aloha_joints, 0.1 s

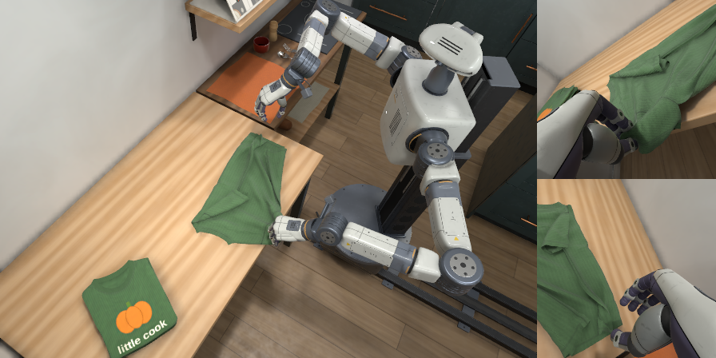R joints 107 22 -88 99 -104 82 -113, 549 8 992, -7 -2 -100, 98 21 -7, 34, tips 15 22 125, 21 72 126, 4 72 125, -12 72 122, -27 74 109. L joints 80 90 -89 117 74 -34 20, 510 377 846, 18 -10 -98, -95 25 -20, 0, tips 15 -39 125, 22 -53 126, 4 -52 126, -13 -47 122, -28 -49 109. Torso joints 564. Base. Camera 610 894 1917, -5 -56 -83, -100 -1 7
[1.393, 1.571, -1.548, 2.040, 1.293, -0.600, 0.344, 0.00, 0.015, -0.039, 0.125, 0.022, -0.053, 0.126, 0.004, -0.052, 0.126, -0.013, -0.047, 0.122, -0.028, -0.049, 0.109, 1.859, 0.380, -1.534, 1.726, -1.812, 1.435, -1.979, 0.36, 0.015, 0.022, 0.125, 0.021, 0.072, 0.126, 0.004, 0.072, 0.125, -0.012, 0.072, 0.122, -0.027, 0.074, 0.109, 0.564, 0.000, 0.000, 0.000]

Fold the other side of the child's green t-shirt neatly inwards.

[1.410, 1.553, -1.525, 2.035, 1.309, -0.657, 0.343, 0.00, 0.019, -0.071, 0.109, 0.019, -0.035, 0.118, 0.004, -0.043, 0.121, -0.013, -0.048, 0.122, -0.028, -0.050, 0.109, 1.859, 0.380, -1.534, 1.726, -1.812, 1.435, -1.979, 0.36, 0.015, 0.022, 0.125, 0.021, 0.072, 0.126, 0.004, 0.072, 0.126, -0.012, 0.072, 0.122, -0.028, 0.073, 0.109, 0.564, 0.000, 0.000, 0.000]
